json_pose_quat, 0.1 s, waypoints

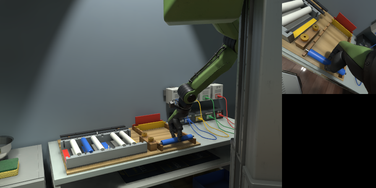R 124 -410 45, -14 18 -97, 57 -79 -23, 9, tips 15 29 124, 15 64 126, 6 44 69, -10 40 61. Base. Camera 66 615 437, 21 -96 -18, -98 -20 -3
{"arm": {"position": [0.124, -0.410, 0.045], "rotation": [0.109, -0.944, -0.308, 0.038], "gripper": 0.009, "thumb": [0.015, 0.029, 0.124], "index": [0.015, 0.064, 0.126], "middle": [0.006, 0.044, 0.069], "ring": [-0.010, 0.040, 0.061]}, "base": [0.000, 0.000, 0.000]}

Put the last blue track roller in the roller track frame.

{"arm": {"position": [0.133, -0.419, 0.078], "rotation": [0.103, -0.945, -0.307, 0.035], "gripper": 0.000, "thumb": [0.017, 0.044, 0.120], "index": [0.017, 0.049, 0.121], "middle": [0.006, 0.044, 0.066], "ring": [-0.010, 0.041, 0.058]}}
